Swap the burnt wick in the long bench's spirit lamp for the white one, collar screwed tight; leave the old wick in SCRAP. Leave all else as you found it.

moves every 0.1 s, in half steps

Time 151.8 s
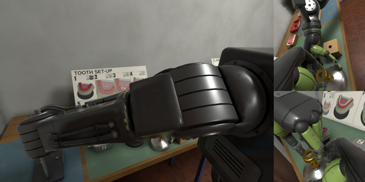C524 R534612374463562431412500547044t515506625i515588626m506543574r490540566l479539560e648580379 L533599375501600500435500424016t515475624i515434625m506455563r490457556l478459551e454557314

R503504499 L502530497
R503510499 L501528498
R501512498 L503524499
R501510498 L503516499
R503508499 L501506498
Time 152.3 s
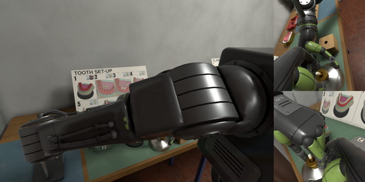C524 R534614374463562431412500547045t516505625i515588626m506543574r490540566l479539560e647581378 L533607375501600500435500424016t515475624i515434625m506455563r490457556l478459551e455559313

R504508498t499505500i500495500m500500499r500500499l500500499
Rt498507500i500492500m500500497r500500497l501500497
Rt497507500
Rm500500497r500500497l501501497
R502506497m500500497r500500497
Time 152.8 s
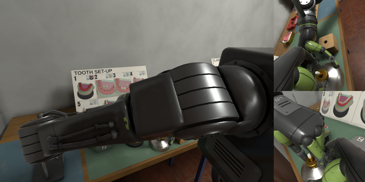C524 R534614375463562431412500547045t517506625i516588625m506543570r490540562l479540556e647581378 L533607375501600500435500424016t515475624i515434625m506455563r490457556l478459551e454559313

Rm500500497l500500498 L504500498500502500500
Rm500500497r500501497l500500498 L504500498500516500500
L503498499500532500500
Rt496507500m500501498l500501498 L501500498500552500500
L501500498500570500500
